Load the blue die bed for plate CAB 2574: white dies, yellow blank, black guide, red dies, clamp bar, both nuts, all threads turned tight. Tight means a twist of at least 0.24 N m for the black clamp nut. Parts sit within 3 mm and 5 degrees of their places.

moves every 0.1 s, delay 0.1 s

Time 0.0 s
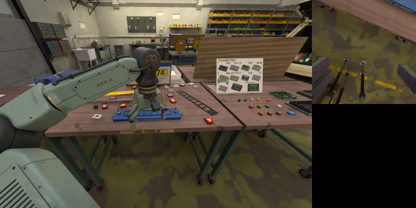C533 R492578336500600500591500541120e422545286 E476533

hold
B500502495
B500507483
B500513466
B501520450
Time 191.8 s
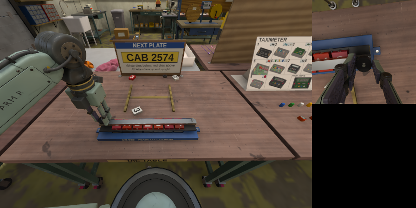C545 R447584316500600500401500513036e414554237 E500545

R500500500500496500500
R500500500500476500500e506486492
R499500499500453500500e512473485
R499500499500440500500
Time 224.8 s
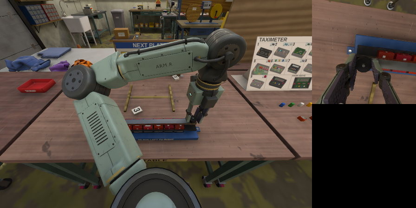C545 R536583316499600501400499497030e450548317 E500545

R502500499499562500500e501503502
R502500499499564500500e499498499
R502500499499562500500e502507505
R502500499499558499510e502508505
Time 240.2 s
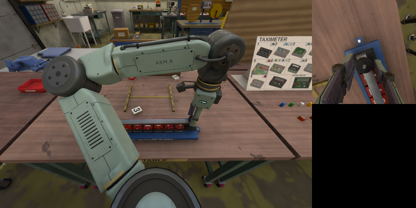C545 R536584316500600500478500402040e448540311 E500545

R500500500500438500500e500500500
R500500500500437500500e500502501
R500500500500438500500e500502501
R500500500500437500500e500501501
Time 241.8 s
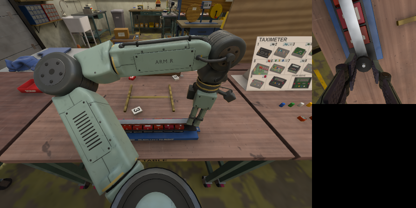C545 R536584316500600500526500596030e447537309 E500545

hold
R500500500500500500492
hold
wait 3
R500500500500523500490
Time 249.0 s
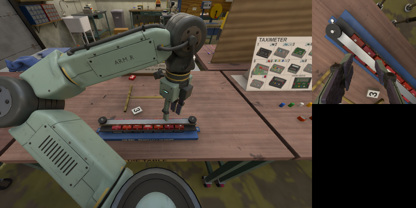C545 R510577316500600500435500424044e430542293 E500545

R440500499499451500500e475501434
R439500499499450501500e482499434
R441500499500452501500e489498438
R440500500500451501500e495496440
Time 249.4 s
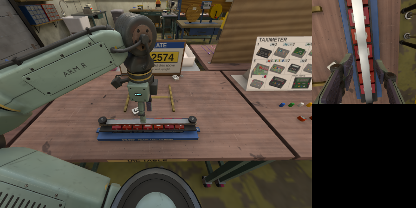C545 R486577316500600499499499400044e419542265 E500545

R440500500500452501500e497502450
R440500500500451501500
R444500499500452501500e500504465
R451499500500452501500e501502473
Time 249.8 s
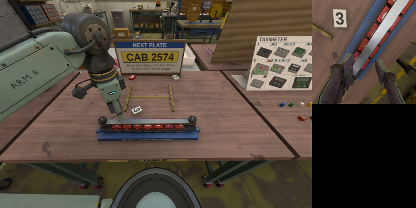C545 R462576315501600500562499422044e417543244 E500545

R461502500500456501500e502501480
R474510500500466501500e503499485
R486517501500479501500
R495518501500490501500
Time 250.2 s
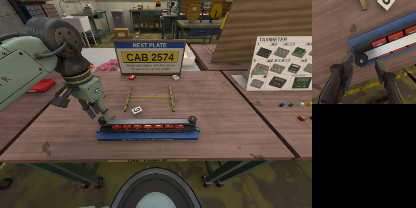C545 R447579315501600500594499467044e418544234 E500545

R499516501
R500509500
hold
hold
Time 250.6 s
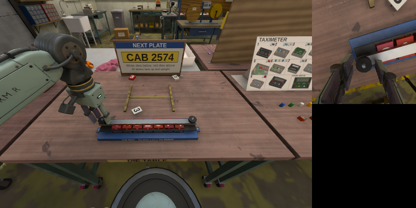C545 R447584315500600500596500472044e418545233 E500545

hold
R500500500500500500460
R500500500500500500460
R500500500500500500460
R500500500500500500462
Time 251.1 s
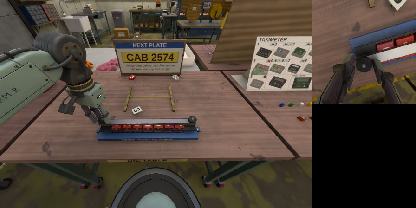C545 R447584315500600500596500472034e418545233 E500545

hold
hold
R500500500500506500500
R500500500500517500500e496508503
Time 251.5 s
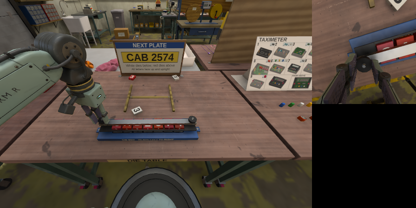C545 R447584315500600500596500471029e418545233 E500545

R500500500500526500500
R500500501500531500500e494513506
R500500500500489500500
hold
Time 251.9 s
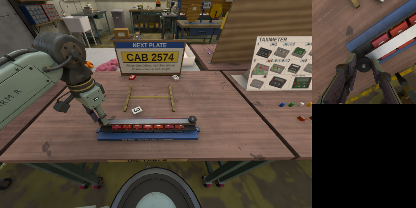C545 R447584315500600500582500443030e416549235 E500545

hold
hold
hold
R499500498499502500500
R499500498499504500500
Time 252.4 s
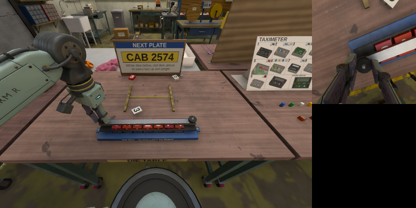C545 R447584315500600500593500462029e417547233 E500545

R499500498499505500500
R499500498499504501500
R499500498499503501500
hold
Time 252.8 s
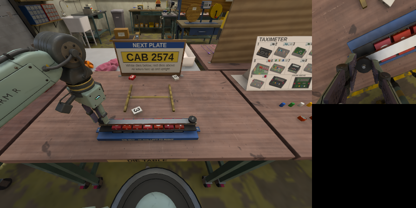C545 R447584315500600500591500458029e416548234 E500545

hold
R500500500500500500500
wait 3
R500500500500500500512
hold
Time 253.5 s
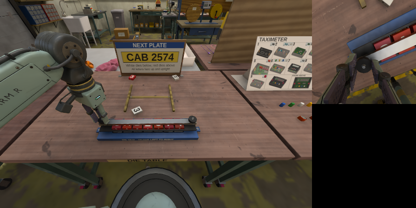C545 R447584315500600500590500457029e416548234 E500545

hold
hold
hold
R499496499
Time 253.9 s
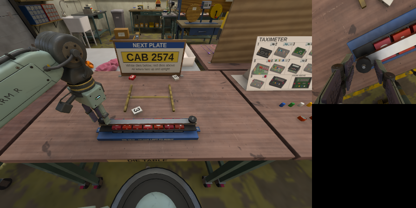C545 R447584315500600500590500456041e416548234 E500545

R499490498
R499476498
R500462499
R500454500e503488515
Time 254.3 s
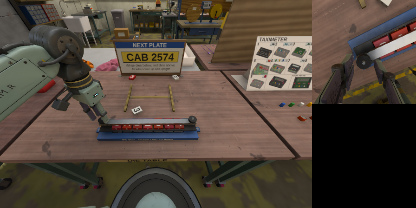C545 R446579315500600500590500457041e417546234 E500545

R500454501e500494520
R500466501e500496517
R500480500e502494508
R500493499e502495502
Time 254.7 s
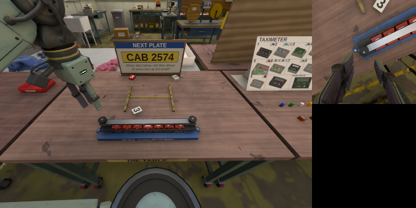C545 R447562315500600500590500456041e418543240 E500545

R500498500e501497500
hold
hold
R500506500
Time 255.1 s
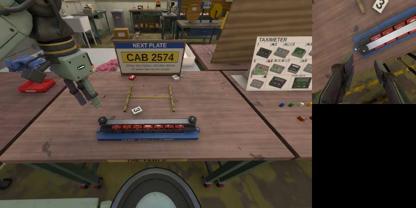C545 R447560315500600500590500456041e418542241 E500545

R500513500
R500526500e499506491
R500537500e501504484
R500544500e499508485
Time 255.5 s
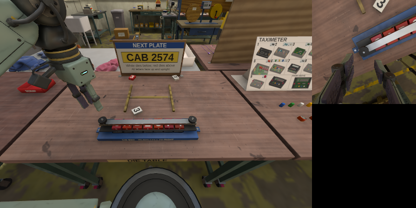C545 R447565315500600500590500456041e417543239 E500545

R500543500500500500500e495515490
R500532500e495514495
R500520499
R500508500
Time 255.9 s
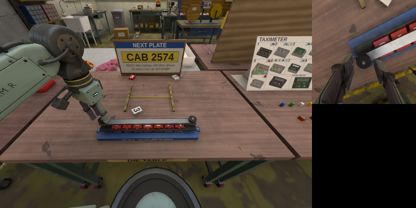C545 R447582315500600499590500456041e416548235 E500545

R500503500
hold
hold
hold
hold
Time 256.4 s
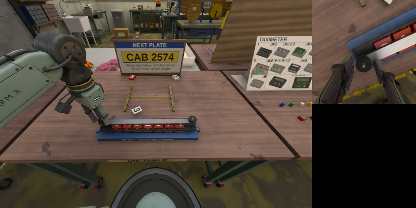C545 R447584315500600500590500456041e416549234 E500545

R500500500500500500460
hold
hold
hold
hold
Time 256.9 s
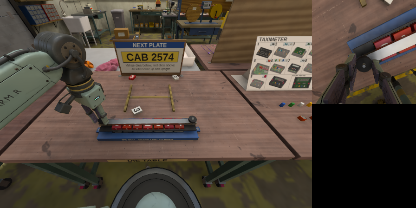C545 R447584315500600500590500457030e416549234 E500545

hold
R501500500500503500500
R501500500500507500500
R501500500500512500500e499502502
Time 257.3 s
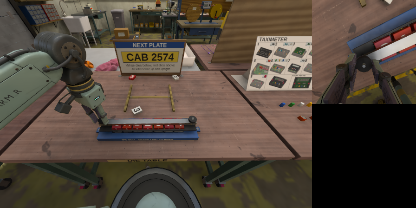C545 R447584315500600500589500455030e416549234 E500545

R501500500500514500500e503493497
R501500500500512500500e504491496
R500500499500508500500
R500500499499506500500
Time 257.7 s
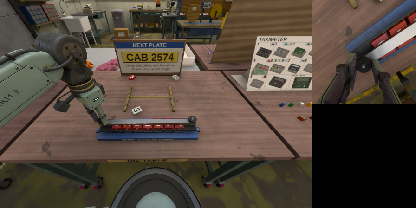C545 R447584315499600500581500442030e416548234 E500545

R500500499499505500500
R500500499500505500500
R500500499500505500500
R500500499500507500500
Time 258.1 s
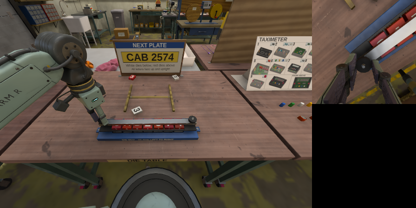C545 R447584315500600500578500437030e416548234 E500545

R500500499499510500500e499502502
R500500500500513500500
R500500500500513500500e499502500
R500500500500513500500e503494497
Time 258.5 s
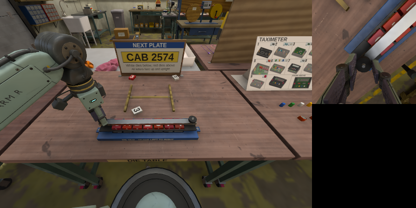C545 R447584315499600500569500427030e415550235 E500545

R500500500500513500500e504492496
R500500500500513500500
R501500500500514500500
R501500500500513500500
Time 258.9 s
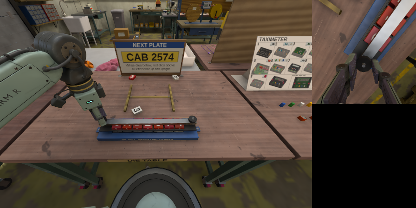C545 R446584315499600500555500417029e416548234 E500545

R501500500500513500500e499501501
R502500500500513499500e503493496
R502500500500514499500e504491496
R502500500500513499500
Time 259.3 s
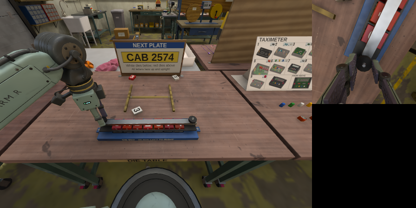C545 R446584315499600500541500409029e416549234 E500545

R500500500500495500500e498504502
hold
hold
hold
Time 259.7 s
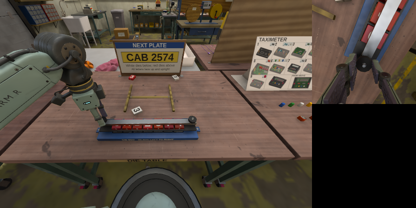C545 R446584315499600500542500409029e416549234 E500545

hold
R500500500500503500500
R500500500500505500500
R500500500500507500500
R500500500500507500500
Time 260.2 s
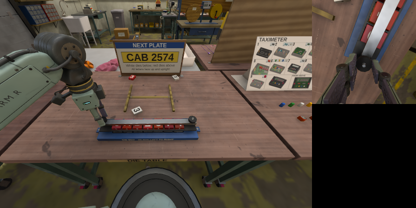C545 R446584315499600500540500408029e416549234 E500545

R500500500500507500500
R500500500500506500500
hold
hold
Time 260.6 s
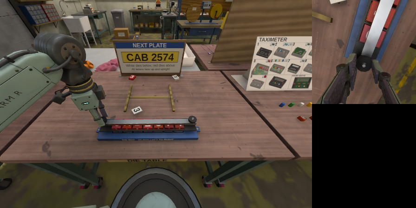C545 R446584315499600500534500406029e415551235 E500545

R500500500500502500514
hold
hold
hold
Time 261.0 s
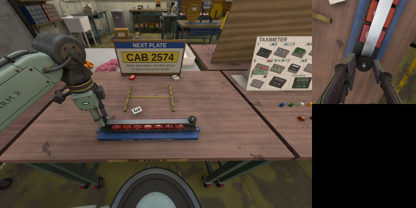C545 R446584315499600500532500405037e415551235 E500545

hold
hold
R500499500
R500496500
R500490500
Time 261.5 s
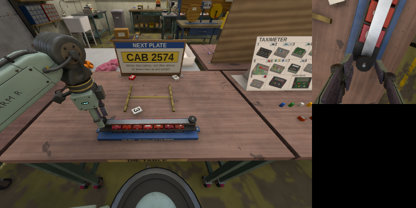C545 R446584315499600500532500405043e415551235 E500545

R500477500e505486502
R500466500e507480503
R501460500e508479505
R501461500e504487511
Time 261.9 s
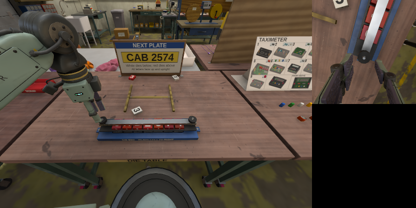C545 R446574315499600500532500405043e417546236 E500545

R500470500e502493511
R500483500
R500494500
R500498500
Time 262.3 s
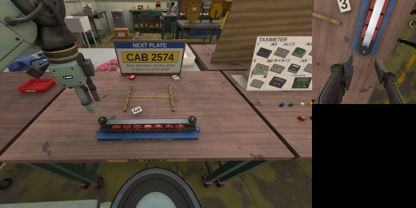C545 R446563315499600500532500405043e418542239 E500545

hold
hold
hold
hold
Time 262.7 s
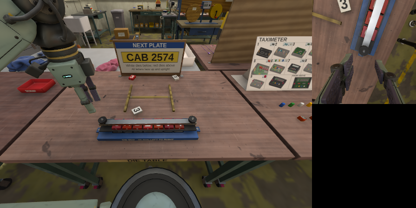C545 R446563315499600500532500405043e418542239 E500545

hold
hold
hold
hold
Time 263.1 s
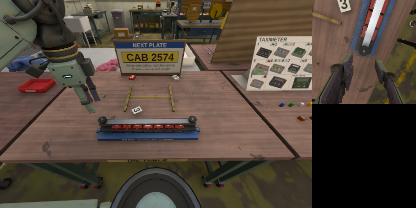C545 R446563315499600500532500405043e418542239 E500545

done
